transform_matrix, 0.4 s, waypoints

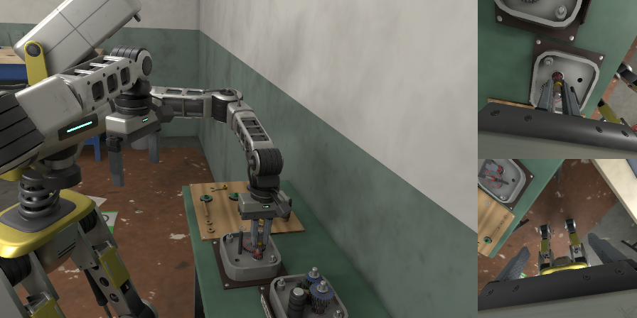R 289 -38 288, 0 0 -100, 0 -100 0, 110. L 512 131 75, 0 0 -100, -82 -57 0, 17. Base. Camera 719 -609 621, -32 86 -40, 93 37 5
right matrix: 1.000 0.000 0.000 0.289 0.000 -1.000 0.001 -0.038 0.000 -0.001 -1.000 0.288; gripper: 0.110
left matrix: 0.573 -0.820 -0.002 0.512 -0.820 -0.573 -0.003 0.131 0.001 0.003 -1.000 0.075; gripper: 0.017
base: 0.000 0.000 0.000

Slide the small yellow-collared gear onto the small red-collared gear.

right matrix: 1.000 -0.001 0.000 0.289 -0.001 -1.000 0.001 -0.038 0.000 -0.001 -1.000 0.288
left matrix: 0.572 -0.820 0.000 0.512 -0.820 -0.572 -0.004 0.131 0.003 0.002 -1.000 0.056; gripper: 0.000
